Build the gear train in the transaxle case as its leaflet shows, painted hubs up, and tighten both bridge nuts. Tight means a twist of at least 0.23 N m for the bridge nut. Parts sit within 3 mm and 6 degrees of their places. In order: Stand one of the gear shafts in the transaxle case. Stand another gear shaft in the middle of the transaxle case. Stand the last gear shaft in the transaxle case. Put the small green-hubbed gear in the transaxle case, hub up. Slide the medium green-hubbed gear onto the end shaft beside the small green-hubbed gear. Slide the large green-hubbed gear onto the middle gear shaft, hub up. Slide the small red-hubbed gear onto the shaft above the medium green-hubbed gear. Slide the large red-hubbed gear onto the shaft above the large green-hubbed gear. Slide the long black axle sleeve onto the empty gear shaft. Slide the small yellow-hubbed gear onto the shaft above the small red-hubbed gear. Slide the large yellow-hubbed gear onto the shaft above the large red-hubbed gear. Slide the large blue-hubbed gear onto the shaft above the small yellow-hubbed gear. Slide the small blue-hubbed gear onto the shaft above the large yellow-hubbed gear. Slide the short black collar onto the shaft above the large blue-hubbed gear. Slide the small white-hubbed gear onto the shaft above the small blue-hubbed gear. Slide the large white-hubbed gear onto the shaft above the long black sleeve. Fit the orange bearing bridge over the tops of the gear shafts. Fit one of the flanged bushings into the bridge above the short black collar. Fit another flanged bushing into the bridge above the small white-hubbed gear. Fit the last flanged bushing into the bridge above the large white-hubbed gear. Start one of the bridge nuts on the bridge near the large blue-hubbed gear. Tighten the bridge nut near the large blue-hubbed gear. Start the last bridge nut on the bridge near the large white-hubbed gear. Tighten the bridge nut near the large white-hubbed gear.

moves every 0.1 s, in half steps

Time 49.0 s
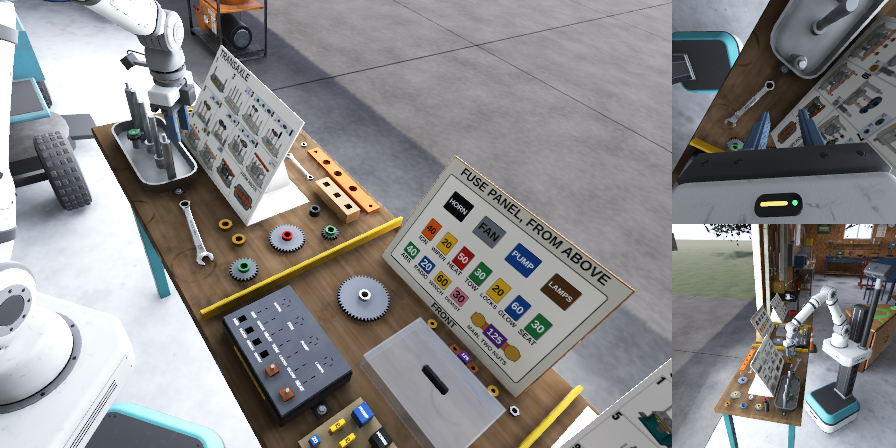C545 R432643451501600500524499597039e412535375

R620496438512564531500
R625496447513564529500
R628496455517564526500
R633496462519562522500
R635498468522560520500
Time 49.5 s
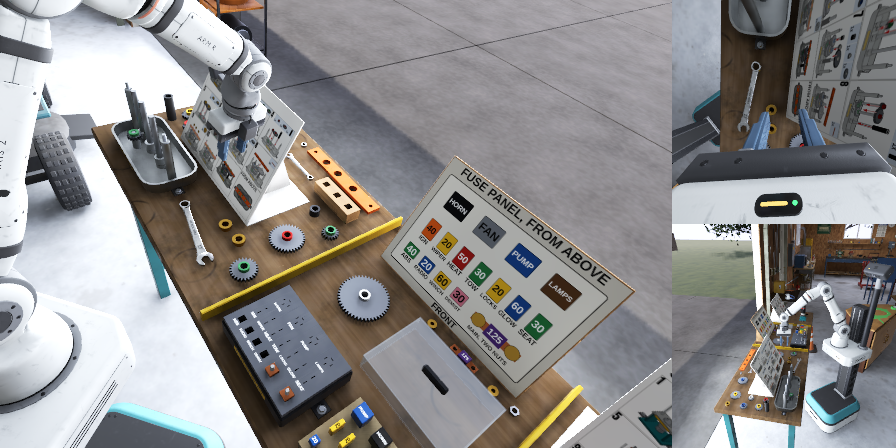C545 R464642438481596520572500569039e429534365

R636512476522556516500
R633534481522552514500
R623560486519546510500
R615580489519540506500
R610592491517534504500
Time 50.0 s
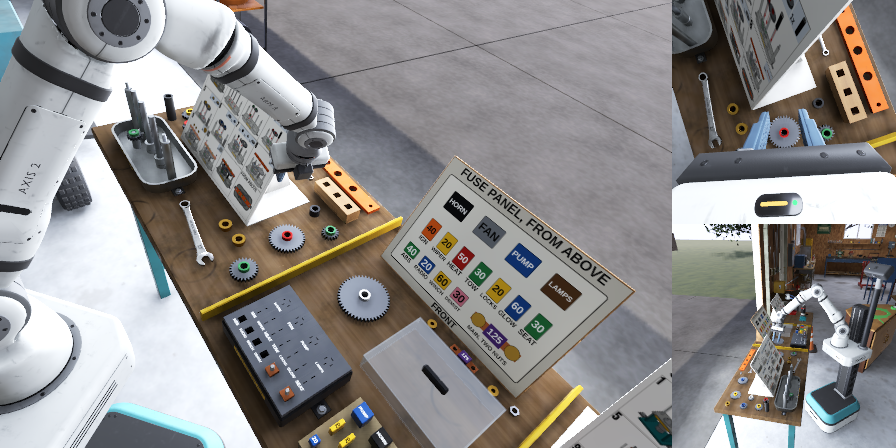C545 R496652433484588545595500532039e448542363

R610594491514532502500
R604594492512526501500
R592594493510522501500
R562582497508514499500
R532566500
